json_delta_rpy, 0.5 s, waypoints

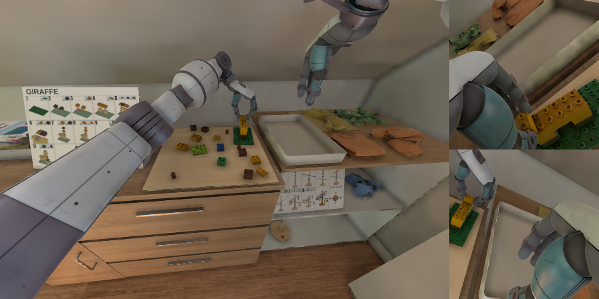R 721 -122 1132, 0 0 -100, 100 0 0, 44, tips 21 26 154, 30 90 155, 5 90 154. L 976 69 944, 0 -2 -100, -12 99 -2, 25, tips 22 -35 153, 29 -81 154, 6 -81 154. Base. Camera 260 18 1254, 79 16 -59, 20 -98 0

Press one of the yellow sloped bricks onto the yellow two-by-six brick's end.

{"right": {"position": {"x": 1.0, "y": 0.3, "z": -0.8}, "rotation": {"roll": 0.1, "pitch": 0.0, "yaw": 0.4}, "index": {"index_x": -0.3, "index_y": 0.2, "index_z": -0.3}, "middle": {"middle_x": 0.0, "middle_y": -0.3, "middle_z": 0.1}}, "left": {"position": {"x": 0.8, "y": -0.5, "z": -14.4}, "rotation": {"roll": 0.3, "pitch": -0.3, "yaw": 0.8}, "grip": 0.09, "thumb": {"thumb_x": 2.9, "thumb_y": -27.9, "thumb_z": -9.6}, "index": {"index_x": -0.4, "index_y": 18.8, "index_z": -5.8}, "middle": {"middle_x": 0.4, "middle_y": 10.8, "middle_z": -3.9}}, "base": {"forward": -0.6, "left": -0.5, "turn_left": 0.0}}
